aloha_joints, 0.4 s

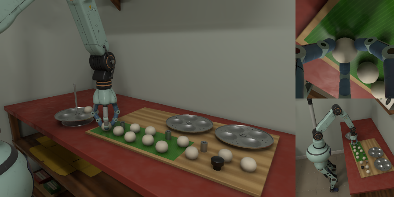R joints -12 38 113 -3 24 82, 435 93 37, -1 0 -100, 38 -93 0, 33, tips 0 -24 146, 21 12 146, -22 13 146. Torso joints 312. Base. Camera -65 -573 362, 72 64 -26, 66 -75 -1
[-0.205, 0.663, 1.976, -0.050, 0.425, 1.433, 0.23, 0.000, -0.024, 0.146, 0.021, 0.012, 0.146, -0.022, 0.013, 0.146, 0.312, 0.000, 0.000, 0.000]

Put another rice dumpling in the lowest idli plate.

[-0.256, 0.631, 1.899, -0.048, 0.535, 1.513, 0.12, 0.000, -0.019, 0.145, 0.014, 0.007, 0.143, -0.015, 0.009, 0.144, 0.312, 0.000, 0.000, 0.000]
